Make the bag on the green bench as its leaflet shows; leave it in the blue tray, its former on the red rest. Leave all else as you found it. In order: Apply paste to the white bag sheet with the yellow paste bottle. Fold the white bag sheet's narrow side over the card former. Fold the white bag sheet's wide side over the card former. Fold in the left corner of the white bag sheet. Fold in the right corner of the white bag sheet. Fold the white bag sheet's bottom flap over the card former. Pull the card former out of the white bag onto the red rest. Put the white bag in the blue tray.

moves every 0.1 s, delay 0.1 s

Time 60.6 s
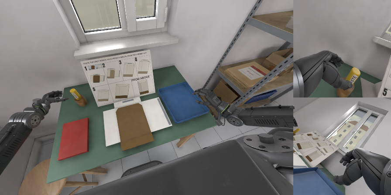C553 R571617342447562558458421545040t512514604i518565605m503566605r490566602l477568592e622547272 L382618347553549569579500439055t512494605i518427605m503427605r490426602l477425592e385590229

L519517526500500500500e516514527
L514512518e512510520
Le508506512
L504503504
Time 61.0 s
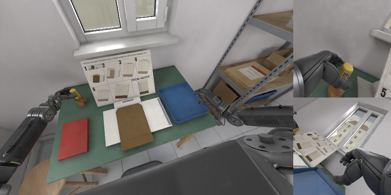C553 R571617341447562558458421545040t512514604i518565605m503566605r490566602l477568592e622546272 L387623355553549569579500439055t512494605i518427605m503427605r490426602l477425592e389594236

hold
hold
hold
L500499499t500497500i500504500m500505500r500505500l500505500
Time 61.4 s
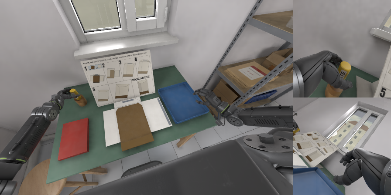C553 R571617341447562558458421545040t512514604i518565605m503566605r490566602l477568592e622547272 L388624355553549569579500439055t512494605i518427605m503427605r490426602l477425592e390594237

hold
Li500504500m500505500r500505500l500504500
Lt500497500i500505500m500505500r500505500l500504500
Li500505500m500505500r500505500l500505500
Lt500497500i500505500m500505500r500505500
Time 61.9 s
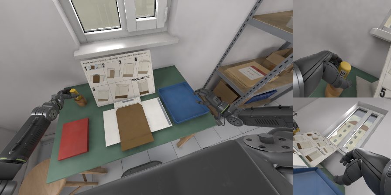C553 R571617341447562558458421545040t512514604i518565605m503566605r490566602l477568592e622547272 L388624355553549569579500439045t512491605i518433606m503434605r490433602l477432592e390594237

Lt500497500i500505500m500505500r500505500l500504500
Lt500496500i500505500m500505500r500505500l500504500
Lt500496500i500506500m500505500r500505500l500505500
Lt500495500i500506500m500505500r500505500l500504500
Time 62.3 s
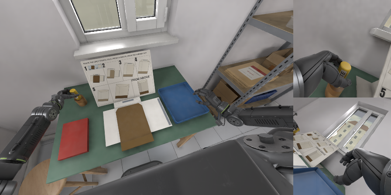C553 R571617341447562558458421545040t512514604i518565605m503566605r490566602l477568592e622547272 L388624355553549569579500439035t512487605i518439606m503439605r490439602l477437592e390594237

Lt500494500i500506500m500505500r500505500l500505500
Lt500494500i500506500m500505500r500505500l500505500
Lt500499500i500506500m500500499r500505500l500505500
Lt500497499i500502499m500502499r500501500l500506500
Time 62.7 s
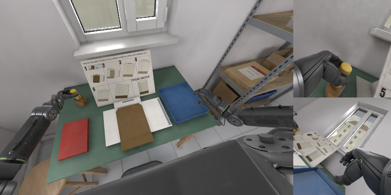C553 R571617341447562558458421545040t512514604i518565605m503566605r490566602l477568592e622547272 L388624355553549569579500439027t512484605i518445606m503443606r490444602l477443592e390594237

Lt501491498i500503499m500503499r500501499l500505500
Lt501485497i500504498m500504499r500502499
Lt501484497i500506498m500505499
Lr500502499
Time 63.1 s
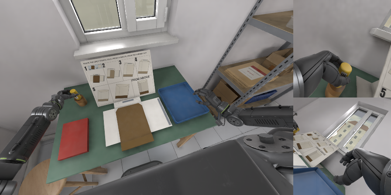C553 R571617341447562558458421545040t512514604i518565605m503566605r490566602l477568592e622547272 L388624355553549569579500439025t513483605i518446605m503443606r489444602l476449592e390594237

Lt501486497
hold
Lt501488498
Lt500491498i499505499m500504498r501501500
hold
Lt500490498m500504499
hold
L500493499
L500482499
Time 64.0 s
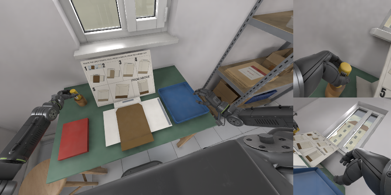C553 R571617341447562558458421545040t512514604i518565605m503566605r490566602l477568592e622547272 L388623355553549569579500439025t512482605i517446605m503443606r490443602l476449592e390594237

L500467499
L500454499
L503446494
L509443487t501488497m501505498
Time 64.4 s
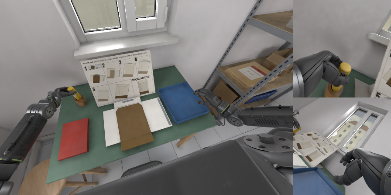C553 R571617341447562558458421545040t512514604i518565605m503566605r490566602l477568592e622547272 L388614355553549569579500439025t512482605i517446605m503443606r490444602l476449592e388592235

L519452475500501500500t501487497i500506498r500502499
L529470462500502500500t501486497i500507498
L538487454500504500500
L545499453500505500500
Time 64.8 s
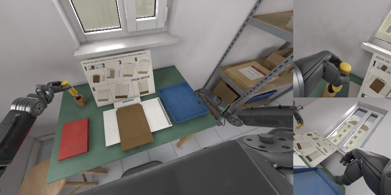C553 R571617341447562558458421545040t512514604i518565605m503566605r490566602l477568592e622547272 L394600348553549569579500439025t513482604i517446605m504443606r490444602l476449592e385590227

L552505464501505499500r500501500e508512472
L559509483501505499500
L563512501500505499500
L564513515500505500500
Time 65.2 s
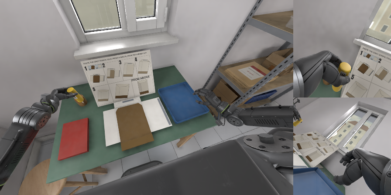C553 R571617342447562558458421545040t512514604i518565605m503566605r490566602l477568592e622547273 L410602338557549567576500435025t513482604i518446605m504443606r490444602l476449592e390596222

L564513521500505500500
L564513524500505500500
L564512524500505500500e539525535
L564513525500505500500e540521535
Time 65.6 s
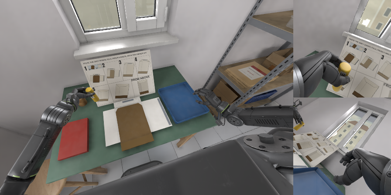C553 R571617341447562558458421545040t512514604i518565605m503566605r490566602l477568592e622546272 L430606344560549563573500431025t513482604i518446605m504443606r490444602l476449592e401606232

L562514524501505500500e540518532
L558518522500505500500e540516528
L551521518500504500500e537514522
L542523513500503500500e532511515
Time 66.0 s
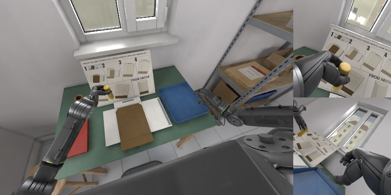C553 R571618341447562558458421546040t512514604i518565605m503566605r490566602l477568592e622547272 L449612352563549560569500428025t513482604i518446605m504443606r490444602l476449592e414612241

L530520508e523508509
L517513504e514505505
hold
hold
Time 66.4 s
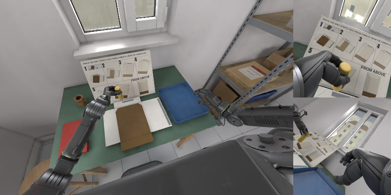C553 R571617341447562558458421545040t512514604i518565605m503566605r490566602l477568592e622547272 L458617355564549559568500426025t513482604i518446605m504443606r490444602l476449592e419614243

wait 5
L498499499
hold
hold
hold
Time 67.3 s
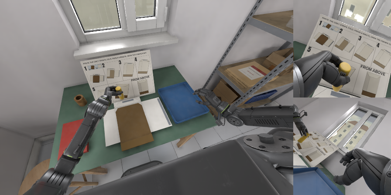C553 R571617341447562558458421545040t512514604i518565605m503566605r490566602l477568592e622546272 L458618355564549559568500426025t513482604i518446605m504443606r490444602l476449592e419613243

hold
L499503498499500501500
L498507499497500502500
L499510500496500503500
L500511501495500504500
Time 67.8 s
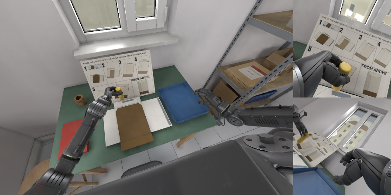C553 R571617341447562558458421545040t512514604i518565605m503566605r490566602l477568592e622546272 L458619355563551558568500426025t513482604i518446605m504443606r490444602l476449592e419613244

L500508501
L501505500
L508501502
L517500504
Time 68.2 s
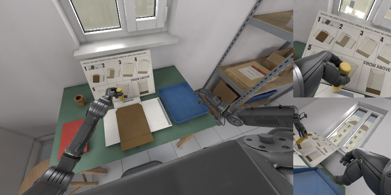C553 R571617341447562558458421545040t512514604i518565605m503566605r490566602l477568592e622546272 L459622356562555556568499426025t513482604i518446605m504443606r490444602l476449592e420613245

L524499507
L527499508
L528499508e515499515
L528499507e510496517
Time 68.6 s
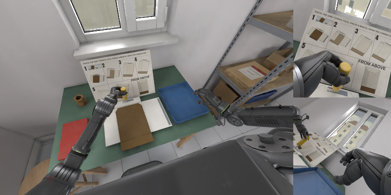C553 R571617341447562558458421545040t512514604i518565605m503566605r490566602l477568592e622546272 L466622359562555556568499426025t513482604i518446605m504443606r490444602l476449592e426614248

L527499507
L526498507
L519499505
L511497502500501500500
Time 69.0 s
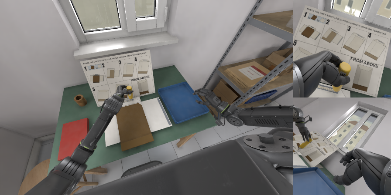C553 R571617341447562558458421545040t512514604i518565605m503566605r490566602l477568592e622546272 L475622361562555556568499426025t513482604i518446605m504443606r490444602l476449592e430613252

L505490500500503500500
L505483500500506500500
L517482501500510500500
L533486501500514500500
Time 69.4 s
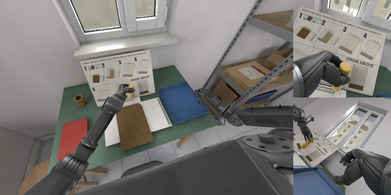C553 R571617341447562558458421545040t512514604i518565605m503566605r490566602l477568592e622546272 L477618362565555553564499423025t513482604i518446605m504443606r490444602l476449592e429612255

L547493502500517500500e505488523
L556497502500519500500e509487526
L560500503500520500500e513485528
L562500503500520499500t500487497e517484529
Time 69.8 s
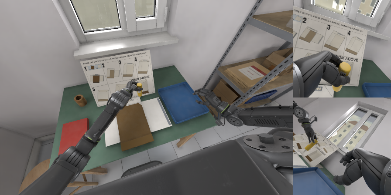C553 R571618341447562558458421545040t512514604i518565605m503566605r490566602l477568592e622547272 L494617362573555540548499412025t513482604i518446605m504443606r490444602l476449592e432609262

L561500503500520499500
L559500502500519500500
L551500502500517500500
L542500501500514500500e514480525
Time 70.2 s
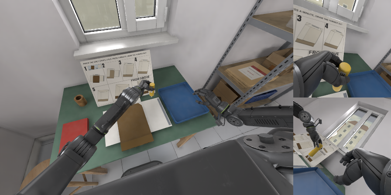C553 R571618341447562558458421545040t512514604i518565605m503566605r490566602l477568592e622546272 L513618363580555524529499404025t513482604i518446605m504443606r490444602l476449592e438603271

L527500500500509500500e508484519
L515499499
L505499499
hold
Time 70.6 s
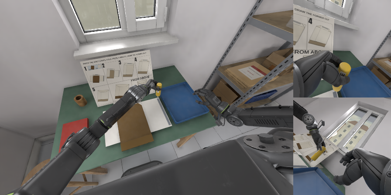C553 R570618341447562558458421545040t512514604i518565605m503566605r490566602l477568592e622547272 L520618363582555517522499402025t513482604i518446605m504443606r490444602l476449592e440600275

hold
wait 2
L499503499
L500508498
L500511498500500501500
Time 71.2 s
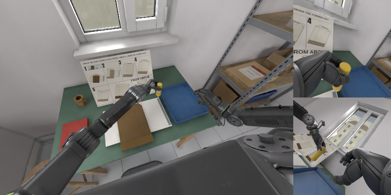C553 R570618341447562558458421545040t512514604i518565605m503566605r490566602l477568592e622547272 L520619363582555517522499402025t513482604i518446605m504443606r490444602l476449592e440600275

L500512498e500499502
hold
L500504497
L502501490500502500500e495499500
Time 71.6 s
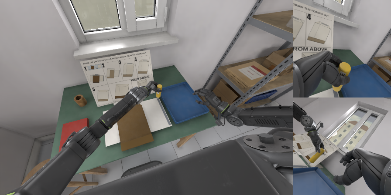C553 R570617341447562558458421545040t512514604i518565605m503566605r490566602l477568592e622546272 L520622363581556517522499402025t513482604i518446605m504443606r490444602l476449592e440600275

L505500481500503500500e492502496
L507499473500504500500
L509499469500505500500
L510499468500505500500
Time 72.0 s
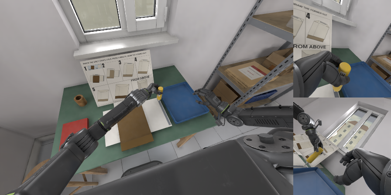C553 R571617341447562558458421545040t512514604i518565605m503566605r490566602l477568592e622546272 L522622356582556514518499402025t513482604i518446605m504443606r490444602l476449592e437601273

L509499469500505500500
L510500468500505500500
L509499468500506500500
L509499468500506500500
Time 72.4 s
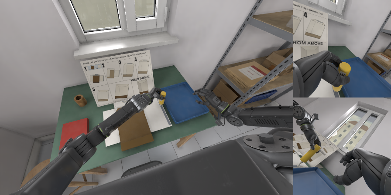C553 R570617341447562558458421545040t512514604i518565605m503566605r490566602l477568592e622546272 L525622346582556510513499401025t513482604i518446605m504443606r490444602l476449592e436605269

L509499468500505500500
L510499468500505499500e495506490
L510499468500505499500
L509499468500505500500
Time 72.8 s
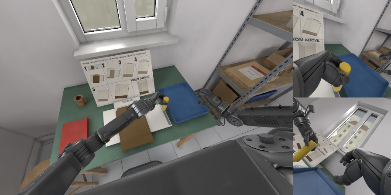C553 R570618341447562558458421545040t512514604i518565605m503566605r490566602l477568592e622547272 L528622337583556506508499400025t513482604i518446605m504443606r490444602l476449592e434607265

L509499468500505500500
L509499468500505500500
L509499468500505500500
L509500468500505500500
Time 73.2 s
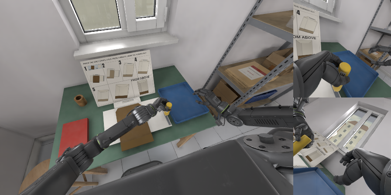C553 R570618341447562558458421545040t512514604i518565605m503566605r490566602l477568592e622547272 L531622327583556502503499400025t513482604i518446605m504443606r490444602l476449592e433609261

L509499469500505499500
L510499469500506499500
L509499470500505500500e498504493
L507499477500504500500
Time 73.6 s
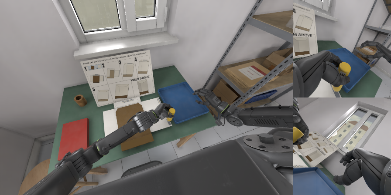C553 R570618341447562558458421545040t512514604i518565605m503566605r490566602l477568592e622547272 L534622318583556497497499400025t513482604i518446605m504443606r490444602l476449592e433611258

L503498486t501488498m499506498r500502499
L501489493
L500480497
L499480499
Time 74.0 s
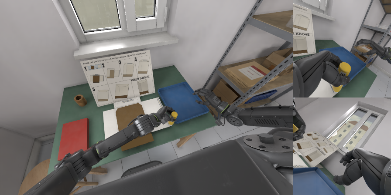C553 R570617341447562558458421545040t512514604i518565605m503566605r490566602l477568592e622547272 L535620314583556496495499400025t513482605i518446605m503444605r490445601l476449592e432611258

hold
hold
hold
hold
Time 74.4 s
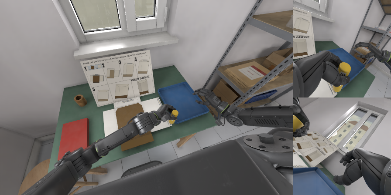C553 R570617341447562558458421545040t512514604i518565605m503566605r490566602l477568592e622547272 L535617314583556495495499400025t513482605i518446605m502444605r490445601l476449592e432611259

hold
L481488501500497500500t499487497m501505498r499500500
L462478504500493500500
L445472506500490500500
L437474507500488500500e459492488
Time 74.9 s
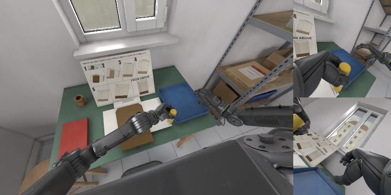C553 R570618341447562558458421545040t512514604i518565605m503566605r490566602l477568592e622547272 L529613315583556499499499400025t512482604i518446605m503443605r489444601l476449592e427610257

L433481507500488500500e456491484
L431488508500488500500e454489480
L429492508500488500500e454488476
L429495508500487500500e455486473
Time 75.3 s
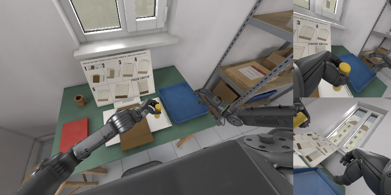C553 R571617341447562558458421545040t512514604i518565605m503566605r490566602l477568592e622547272 L509607319582556509512498401025t512482604i518446605m503443605r489444601l476449592e413607252

L428496508500487500500
L428496508500487500500
L428496509500488500500
L428497509500488500500
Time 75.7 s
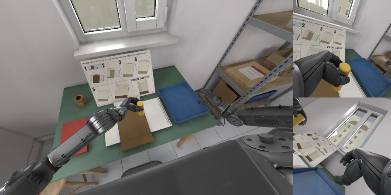C553 R571617341447562558458421545040t512514604i518565605m503566605r490566602l477568592e622547272 L487606322581556520526498403025t512482604i518446605m503443605r489444601l476449592e400602243

L429497508500488500500e464474471
L429496508501487500500e466473472
L429496508501487500500
L429496508500487500500
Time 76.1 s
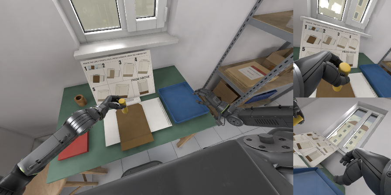C553 R571617341447562558458421545040t512514604i518565605m503566605r490566602l477568592e622547272 L465605325577556531538498408025t512482604i518446605m503443605r489444601l476449592e389594234

L429496508500488500500
L429496509500488500500
L429496509500488501500
L429496509500487501500
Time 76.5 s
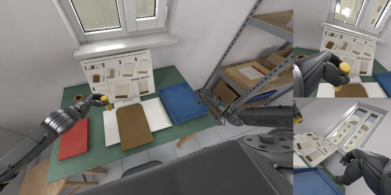C553 R571617341447562558458421545040t512514604i518565605m503566605r490566602l477568592e622546272 L443604329573555540550498413025t512482604i518446605m503443605r489444601l476449592e381585226

L429497508500487501500
L429497509501487500500e487474486
L430497511501487500500
L432498516501487500500
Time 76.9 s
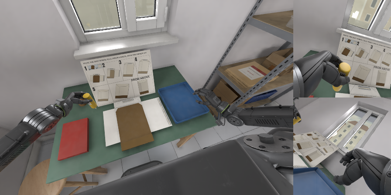C553 R571617341447562558458421545040t512514604i518565605m503566605r490566602l477568592e622546272 L421604332567556550561498421025t512482604i518446605m503443605r489444601l476449592e377577222

L436501525500487500500
L442504534500488500500
L449506542500488500500
L456507545500488500500
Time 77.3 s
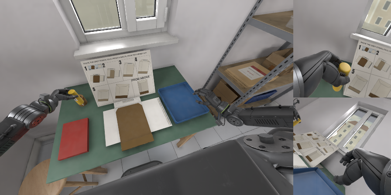C553 R571617342447562558458421545040t512514604i518565605m503566605r490566602l477568592e622547272 L401604341560555558571498429025t512482604i518446605m503443605r489444601l476449592e377576226

L465508542500489501500
L472506536500491501500
L482504524
hold
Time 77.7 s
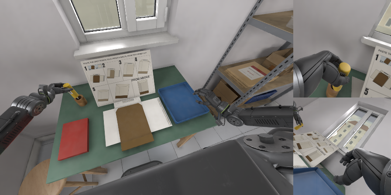C553 R571617341447562558458421545040t512514604i518565605m503566605r490566602l477568592e622546272 L389607354553556564578498437025t512482604i518446605m503443605r489444601l476449592e381580236

hold
hold
L501500499500499500500
L501500499
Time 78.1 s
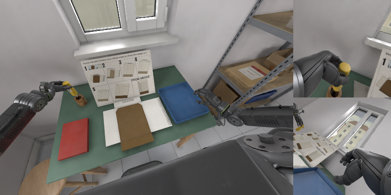C553 R571617341447562558458421545040t512514604i518565605m503566605r490566602l477568592e622546272 L387607356552556565579498438025t512482604i518446605m503443605r489444601l476449592e381581238

hold
hold
L500507500499500500500
L499515501
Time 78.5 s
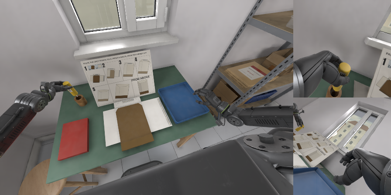C553 R571617341447562558458421545040t512514604i518565605m503566605r490566602l477568592e622546272 L388607356552556565579498439025t512482604i518446605m503443605r489444601l476449592e381581238

L499522501498500500500
L499525500
L500526500t501488498i500507498r501501500
L500526499
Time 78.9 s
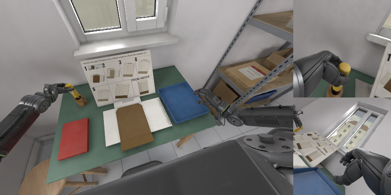C553 R571617341447562558458421545040t512514604i518565605m503566605r490566602l477568592e622546272 L387614357552557564579497439025t512482604i518446605m503443605r489444601l476449592e383583239

L500525499e506508503
L500523499e506507503
L500516499t501488497i500506498m500506498l500501500e504505503
Lt501491499i500504499m500505499e503503502
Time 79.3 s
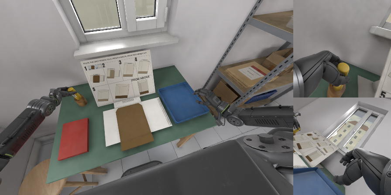C553 R571617341447562558458421545040t512514604i518565605m503566605r490566602l477568592e622546272 L387622357552557564579497439022t512481605i518448605m503444605r490444602l476449592e385586240

Lt500498500i499500500m500501500r500501500
Lt499505501i500495502m500498501r500501500l500499500
Lt499506500i500495501m500497500r500499500l500497500
Lt499506500i501495500m500496500r500498500l500496500
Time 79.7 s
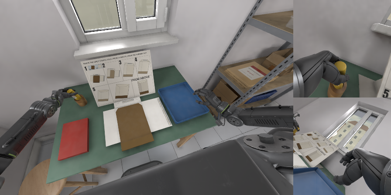C553 R571618341447562558458421545040t512514604i518565605m503566605r490566602l477568592e622547272 L387624357551557564579497439020t513479605i517449605m503444605r490443602l476449592e385586240

Lt499505500i500496500m500496500r500497500l500496500
Lt500506500i500492500m500494500r500495500l500493500
Lt500509500i500486501m500490500r500489500l500485500
Lt500508500i500486500m500489500r500489500l500485500
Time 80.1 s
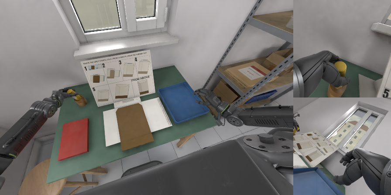C553 R571618341447562558458421545040t512514604i518565605m503566605r490566602l477568592e622547272 L387624357552557564579497439033t512486604i518442605m503438605r489439602l476443592e385586240

Li500490500l501489500
hold
Li500498500l500497500
hold
